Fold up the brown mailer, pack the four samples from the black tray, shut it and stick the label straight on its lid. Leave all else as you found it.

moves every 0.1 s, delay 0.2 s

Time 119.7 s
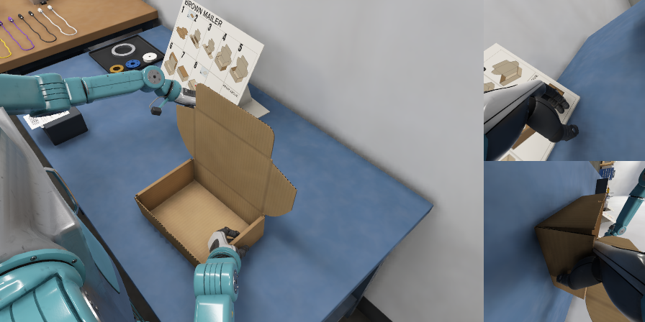C547 R498691357562567540439510578005t515546623i521566624m504567624e481652249 L469693470524597503404524488036t515479624i521428625m504427625e382633425

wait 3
L500501500m499500500
Lm499500500
Lm499500501
hold
hold
R501503500 L491495494
R500502500 L481488487500501501500m500499500e465493506
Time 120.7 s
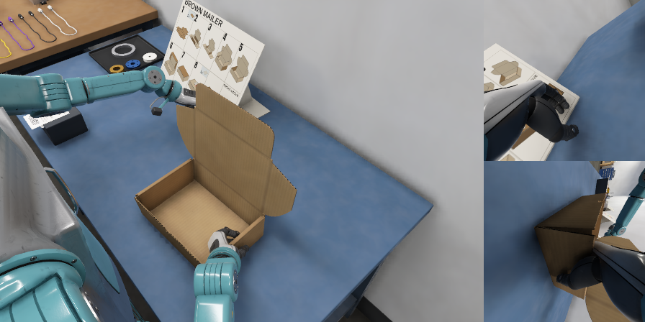C547 R498691357562567540439510578005t515546623i521566624m504567624e481652249 L469693470524597503404525488036t515479624i521428625m503428626e382633425

R500501500 L472478482500503502500m501500499
R499500501 L469470480499504504500
L469465479499506505500
L470463480500506505500
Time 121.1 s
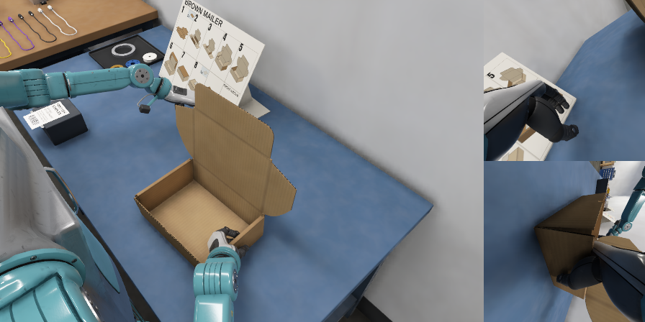C547 R498691357562567540439510578005t515546623i521566624m504567625e481652249 L459684463521598503403522491036t515479624i521428625m504427625e365628428

L470463479500507505500
R500500500 L470465477499507506500
L471467472499507506500
R500500501 L472471467499507506500
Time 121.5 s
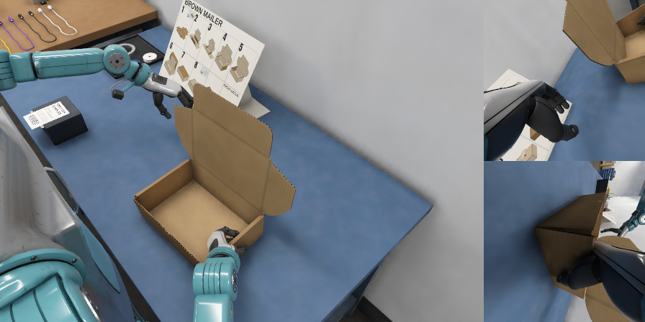C547 R497691357563567540439510578005t515546623i521566624m504567625e481652249 L446669454514599502401514500036t515479624i521428625m504427625e350616430

R498500503 L472473464499507506500
R495500506 L473475464499506506500
R491500511500501499500 L475477467500506505500
R487500516 L477479470499506505500
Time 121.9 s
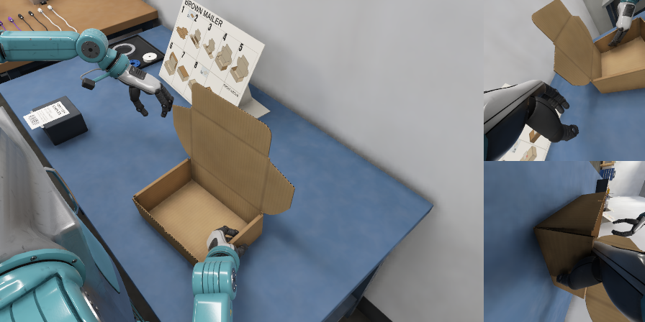C547 R496691359563567540439510578006t515546623i521566624m504567625e480653250 L433656438505600501401505510036t515479624i521428625m504427625e338602430

R482500522500501500500 L481483475499505504500
R478500526500502500500 L486487482499503503500
R475500529e472513530 L493492490
R474499531501502499500
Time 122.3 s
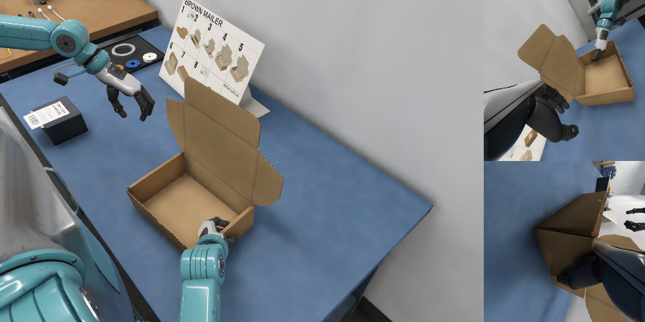C547 R490691367563567539440511579006t515546623i521566624m504567625e474658259 L426650429500600500401500516036t515479624i521428625m504427625e332590428

R473500531501502499500 L500500500
R473500531500502500500
R475500529500502500500
R477499528
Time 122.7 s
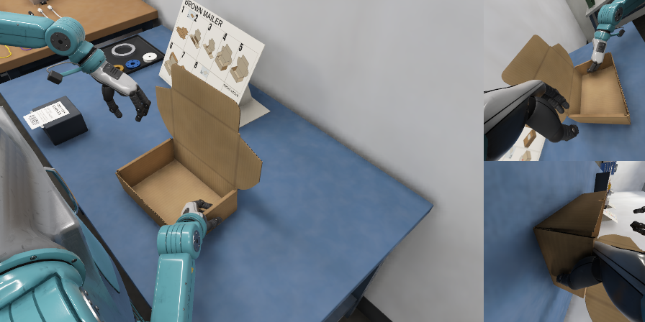C547 R479691380565567537442511581006t515546623i521566624m504567625e462661273 L425650428500600500401500516036t515479624i521428625m504427625e332589427

R480499524501501499500
R483500519
R488500513500501500500
R493500508e499499508
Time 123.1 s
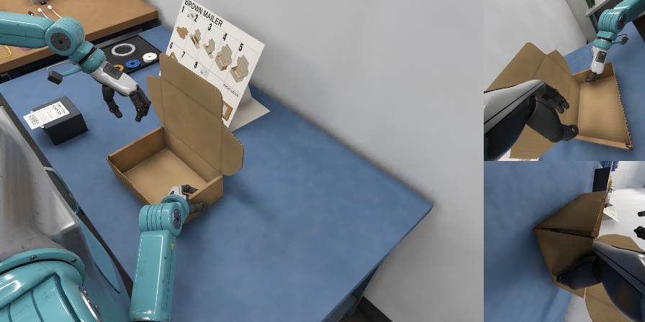C547 R470691390566566536444511582006t515546623i521566624m504567625e455661283 L425650428500600500401500516036t515479624i521428625m504427625e332589427

R497500504
hold
hold
hold
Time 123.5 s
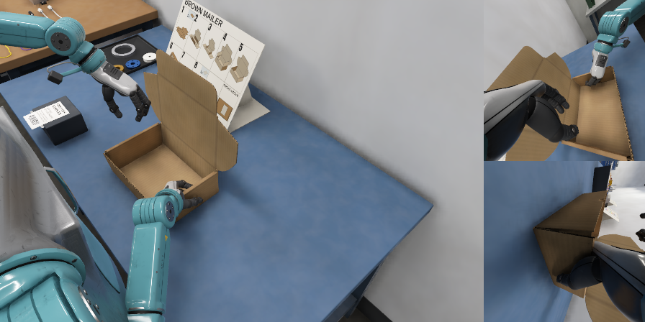C547 R468691392566567536444511582006t515546623i521566624m504568625e454661286 L425650428500600500401500516036t515479624i521428625m504427625e332589427

hold
hold
Rt499510496i499493498m501497499 L500499501
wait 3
Rt500505498i500496499m500499499e504500500
R500499500t501500500i501500500m499500500
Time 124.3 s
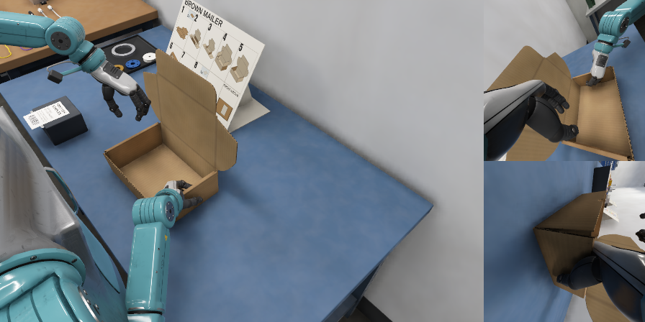C547 R468691392565567536444510582005t514546623i521566624m505567624e454661286 L425649428500600500401500516036t515479624i521428625m504427625e332589427

Rt500499500i500501500m500501500e508500501
R500499500t500499500i500502500m500502500
R500498500t499498500i499502500m500503500e507500500
R500495500t499497500i500503500m500503500
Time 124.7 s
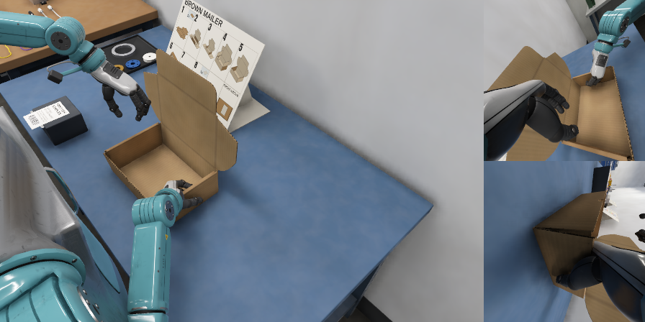C547 R468690392566566536444511582010t514544624i521568625m505569624e457661286 L425649428500600500401500516036t515479624i521428625m504427625e332589427

R499485500500497504500t500485500i500509500m500508500
R498473498499493509500t501477501i500514501m500512501
R499460495498491514500t501479501i500510501m499509501e534494505
R500453490495491517500i500504500m499503500e550487511
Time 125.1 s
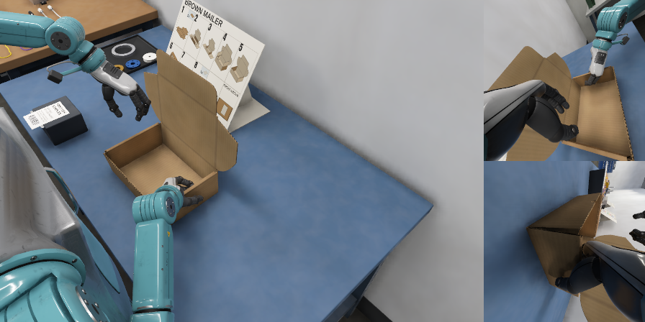C547 R467684392560570539440507580031t514531624i521577625m505577625e462661286 L425649428500600500401500516036t515479624i521428625m504427625e332589427

R503451484491494519500i500498500m500499500e559479516
R506454477487498519500i500497500m500497500e560473516
R513461470485502518500i500496500m500496500e549475508
R519468465487505516500i500496500m500496500e533483497
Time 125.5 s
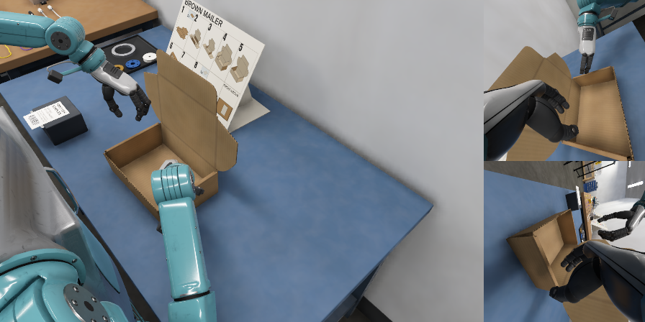C547 R467665386537586534433499574046t515519625i521580625m504580625e484653291 L425649428500600500401500516036t515479624i521428625m504427625e332589427

R525480462491508512500
R530489460495511509500
R533495458496513507500
R533496458497514506500
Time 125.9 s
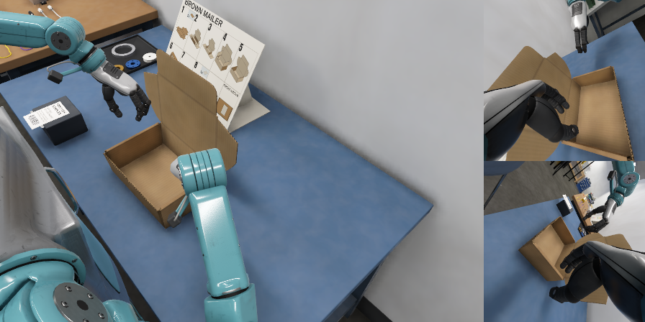C547 R476656370523595520441498581042t515518625i521576625m504576625e494649284 L425650428500600499401500516036t515479624i521428625m504427625e332589427

R533496459497514506500e506497459
R533496459497513506500e504495459
R533496459497513506500
R533496459497513506500
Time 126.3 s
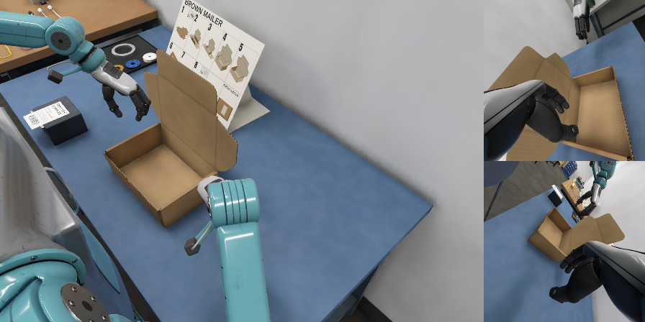C547 R490654352517598512458496591042t515518625i521576625m504576625e497647267 L425650428500600499401500516036t515479624i521428625m504427625e332589427

R533496459497513506500
R533497459497513505500
R533497459497513505500e495486463
R532496460497513506500e493487467
